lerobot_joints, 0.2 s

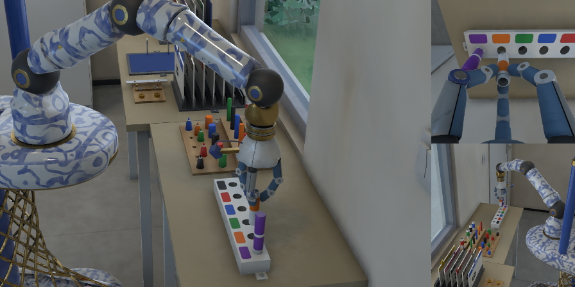R joints 12 50 -9 63 8 69 -103, 625 -169 131, -1 0 -100, 13 99 0, 15, tips 0 -16 146, 13 8 146, -13 7 145. Torso joints 509. Base. Camera 758 -1243 867, -18 85 -49, 98 22 3
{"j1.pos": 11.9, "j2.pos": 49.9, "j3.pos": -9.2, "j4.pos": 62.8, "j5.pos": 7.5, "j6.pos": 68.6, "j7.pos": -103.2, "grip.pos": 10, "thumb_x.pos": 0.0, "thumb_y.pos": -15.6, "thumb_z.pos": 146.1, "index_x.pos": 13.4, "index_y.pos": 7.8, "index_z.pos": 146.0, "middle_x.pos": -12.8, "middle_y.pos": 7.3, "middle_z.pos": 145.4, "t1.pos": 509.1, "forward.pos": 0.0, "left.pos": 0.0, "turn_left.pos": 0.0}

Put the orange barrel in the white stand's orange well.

{"j1.pos": 12.4, "j2.pos": 51.0, "j3.pos": -9.1, "j4.pos": 63.5, "j5.pos": 7.7, "j6.pos": 66.4, "j7.pos": -103.3, "grip.pos": 0, "thumb_x.pos": 0.0, "thumb_y.pos": -1.4, "thumb_z.pos": 139.1, "index_x.pos": -4.7, "index_y.pos": -3.9, "index_z.pos": 134.1, "middle_x.pos": 4.1, "middle_y.pos": -2.1, "middle_z.pos": 135.6, "t1.pos": 509.1, "forward.pos": -0.2, "left.pos": -0.1, "turn_left.pos": 0.0}
